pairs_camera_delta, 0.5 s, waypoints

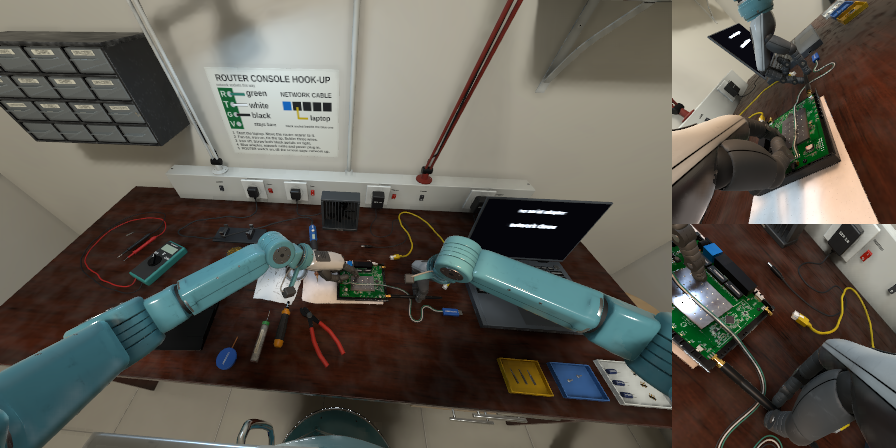R 221 191 608, 0 89 46, 4 -46 89, 2, tips 15 35 124, 16 57 125, 6 45 63. L -3 159 645, 14 65 75, -94 32 -10, 0, tips 33 -78 95, 28 -109 122, 5 -40 64. Base. Head 3 47. Camera 1343, 0 -69 -73

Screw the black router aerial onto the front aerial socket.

R: position x=-2 y=+3 z=-3 rotation rx=+42.9 ry=+0.6 rz=-1.1 grip=+3 thumb thumb_x=+0 thumb_y=-2 thumb_z=+0 index index_x=-1 index_y=+3 index_z=+0 middle middle_x=+0 middle_y=-1 middle_z=+6 | L: position x=-1 y=+2 z=+1 rotation rx=-0.2 ry=-0.8 rz=+0.1 thumb thumb_x=+1 thumb_y=+0 thumb_z=+0 index index_x=+0 index_y=+1 index_z=+0 middle middle_x=+0 middle_y=+0 middle_z=+0 | base forward=+0 left=+1 turn_left=+0.0 | head pan=-0.1 tilt=+0.0
